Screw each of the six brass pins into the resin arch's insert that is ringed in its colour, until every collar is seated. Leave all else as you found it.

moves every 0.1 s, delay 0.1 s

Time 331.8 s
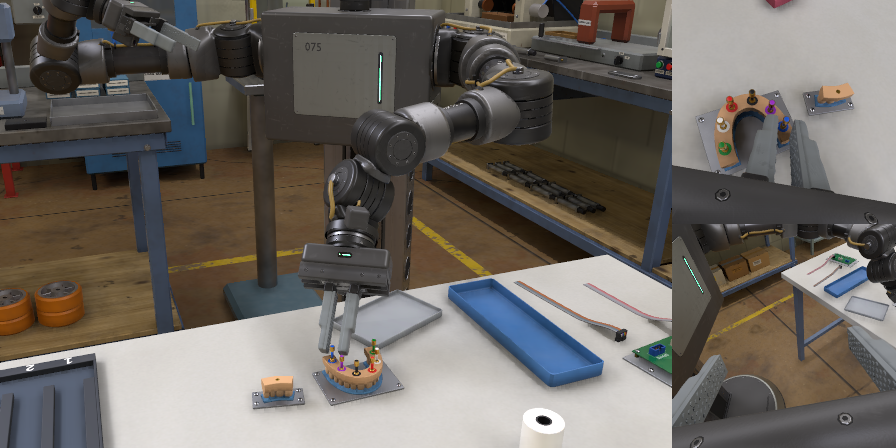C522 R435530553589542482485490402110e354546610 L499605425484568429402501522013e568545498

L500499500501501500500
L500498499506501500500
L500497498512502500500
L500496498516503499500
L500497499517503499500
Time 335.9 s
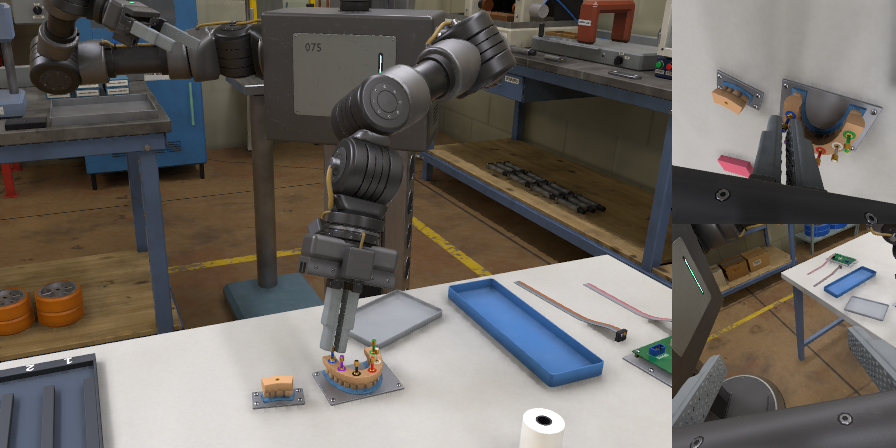C522 R435530553589542482484490402110e354546610 L499603424482588457596525512006e550527502

L500500500489553474506e501499500
L500500500489554474506e502499500
L501500500489554474500e501501499
L501500500489553473500e500501500
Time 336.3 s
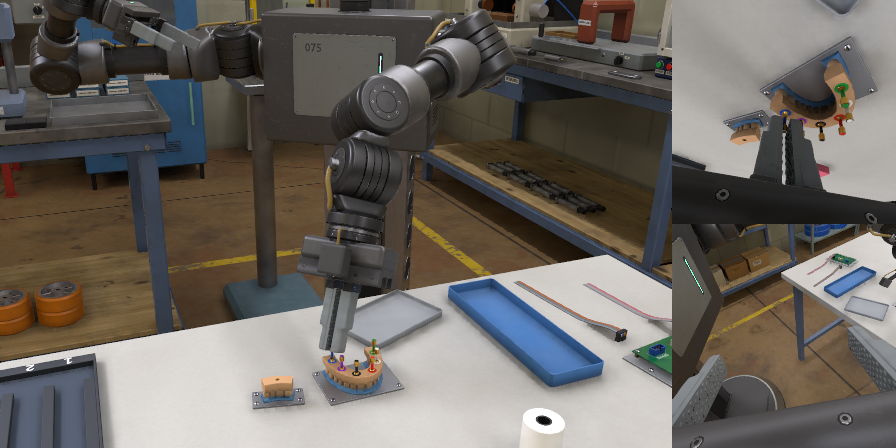C522 R435530553589542482485490402110e354546610 L499604424481588457576485437005e550527502

L501500500489553473500e499501500
L501500500489553473500e499501500
L501500500489553474500e501499500
L500500500489554474500
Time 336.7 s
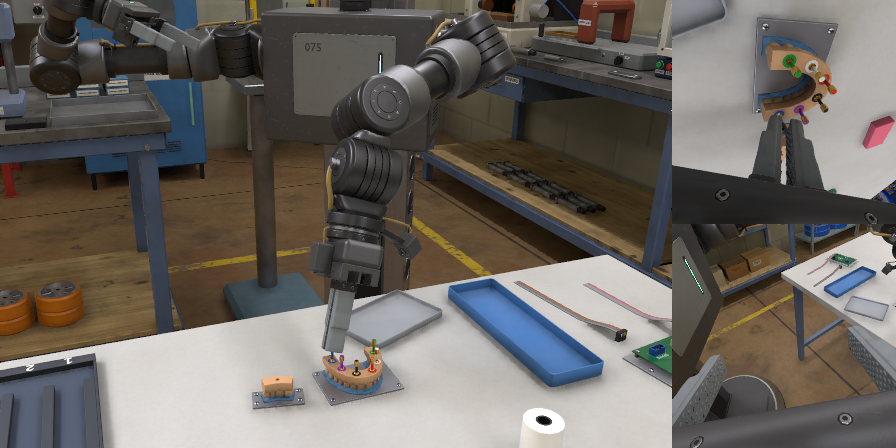C522 R435530553589542482485490402110e354546610 L499604424482588457508457410006e550527502

L500500500489554474500e497492502
L500500500489554473500
L500500500489553474500
L500500500489550475510
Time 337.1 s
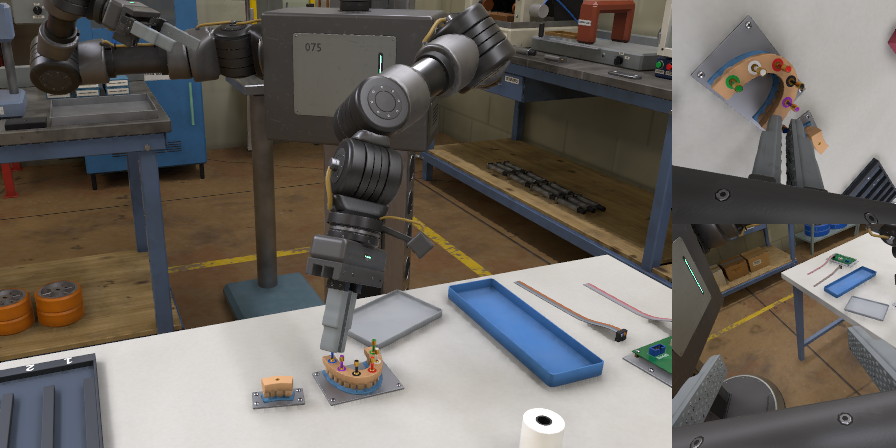C522 R435530553589542482485490402110e354546610 L499604424482588457434456439006e548523503

L500499500493534483506
L500499500497516492500
L501499500499504498500
hold
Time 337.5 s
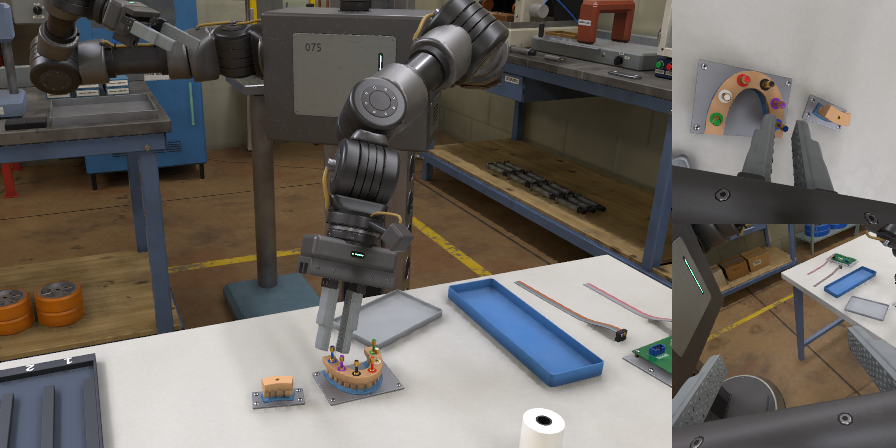C522 R435530553589542482485490402110e354546610 L499603424482588457409468473013e547521504

hold
L500499500
hold
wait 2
L500500500504480510500
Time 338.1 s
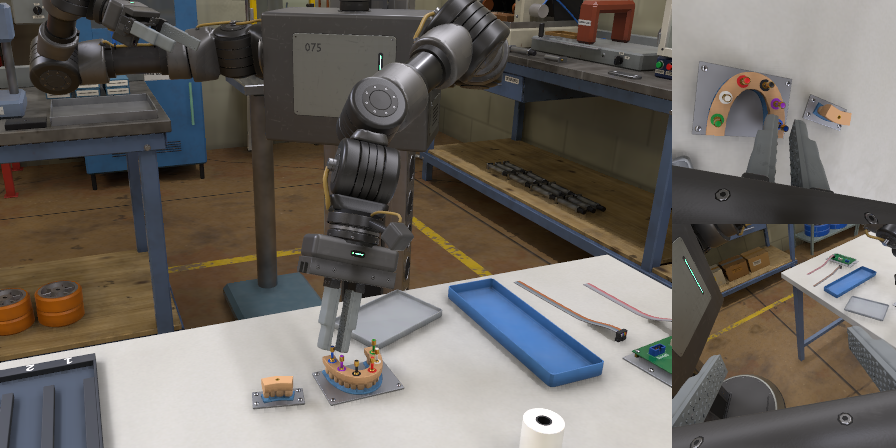C522 R435530553589542482484490402110e354546610 L499603424482588457409469474012e547521503

L500500500508459520500
L500500499511446527500
L500500500511445527500
L500500500511445527500
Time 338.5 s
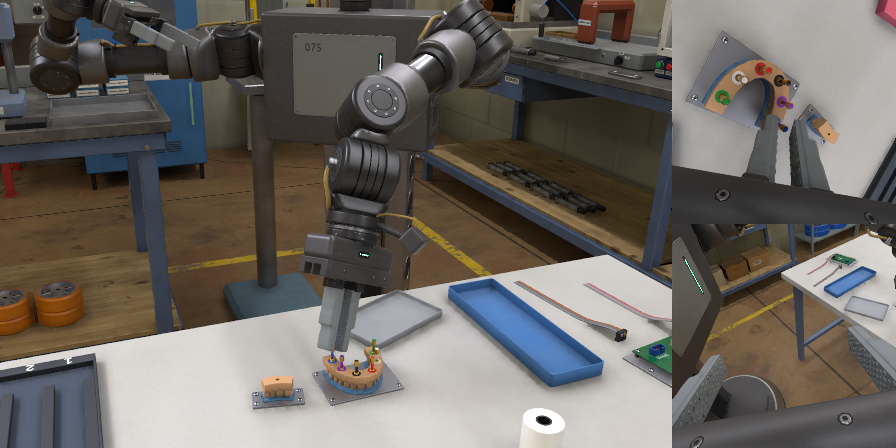C522 R435530553589542482484490402110e354546610 L499603424482588457445454430012e549525502

L501500500511446527500
L500500500511446527500
L500500500511446527500
L500500500511445527500
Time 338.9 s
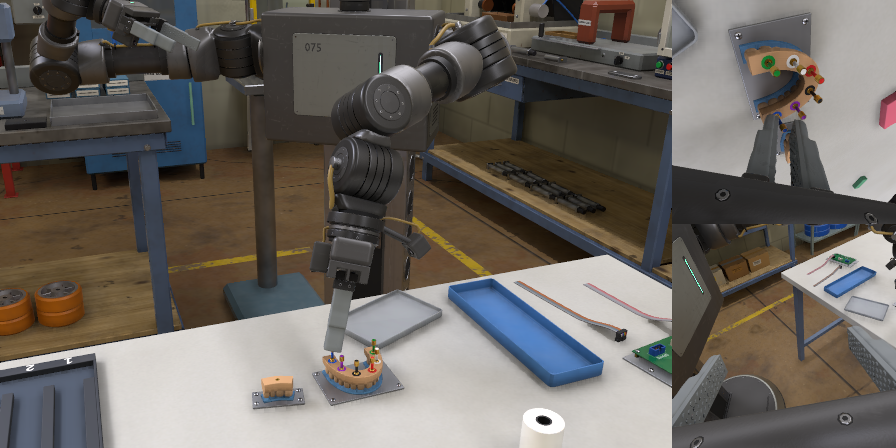C522 R435530553589542482484490402110e354546610 L499603424482588456513458410012e551529501

L501500500511445527500
L500500501512445527500
L500500500511445527500
L499500500511445527500
